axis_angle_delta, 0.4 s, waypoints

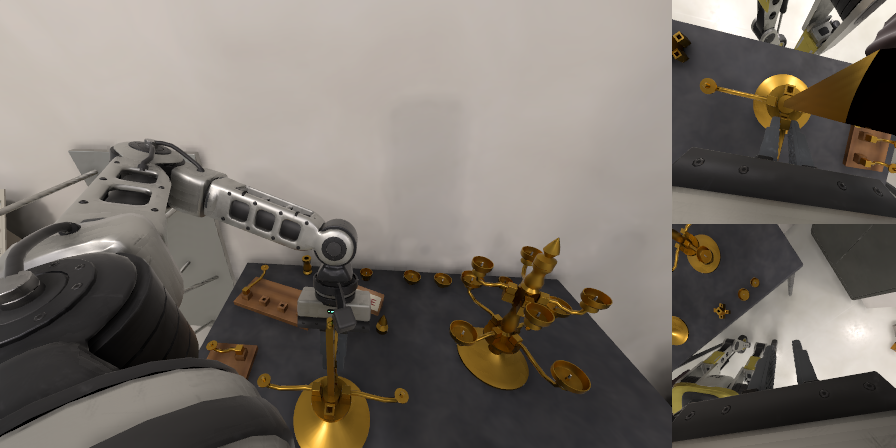R 333 -299 370, 19 7 -98, 35 -94 0, 24. L 256 250 131, -24 -23 -94, -68 73 -1, 13. Base. Head 48 33. Camera 99 67 558, 56 63 -54, 75 -66 0

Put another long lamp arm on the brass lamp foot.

left position: -0.2 -0.1 -0.8; rotation: -0.64 0.65 -0.41 0.6; gripper: 0.0
base: 0.0 0.0 0.0
